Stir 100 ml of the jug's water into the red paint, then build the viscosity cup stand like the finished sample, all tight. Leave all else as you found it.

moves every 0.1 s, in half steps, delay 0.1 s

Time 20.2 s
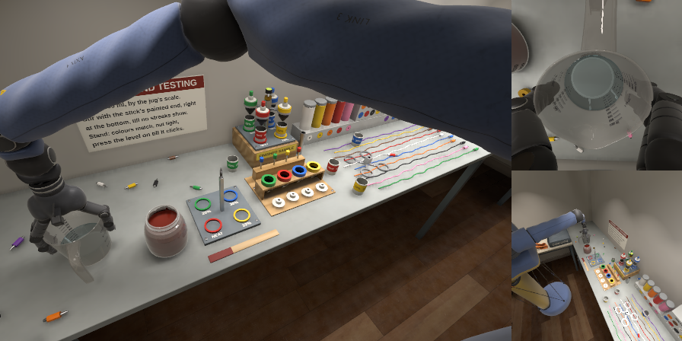C539 R391650352500600500412500453116t500424675i515561678m485562678e490515357

R509424491498504499500
R524418481497510501500
R540428472495518502500e536464535
R558450461491524500500e548480546
R568468455488528501500e554498552
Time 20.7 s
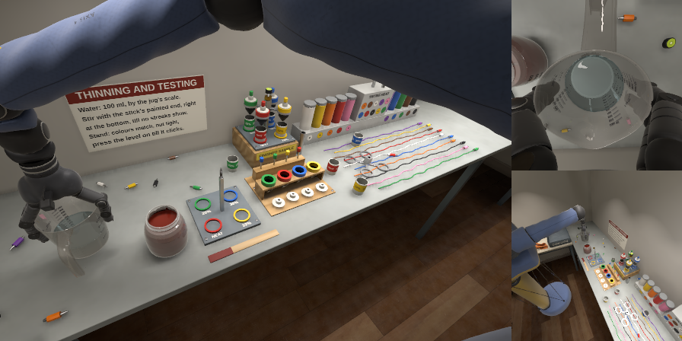C539 R399633346498600497407497464116t500424675i515561678m485562678e500505366

R572482450488530501500e559510555
R572482450488532501500e562516554
R571482448487532500500e563522552
R573482449487532500500e566522551
R571482448488532501500e562522545
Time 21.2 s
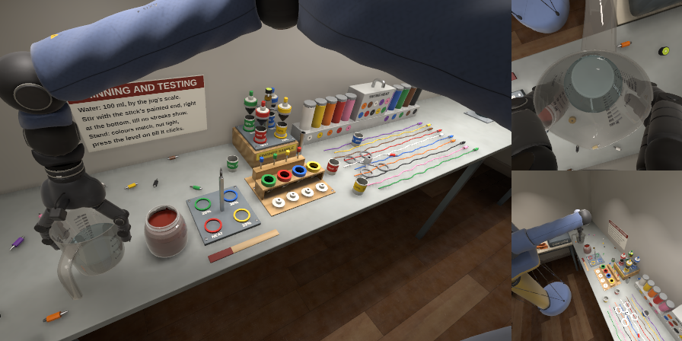C539 R418629333494599488400493493116t500424675i515561678m485562678e518507381

R571484448488530501500e565522544
R569486456486528501500e571528545
R566486470481526501500e578530544
R551492489478520502500
R538498509477514501500
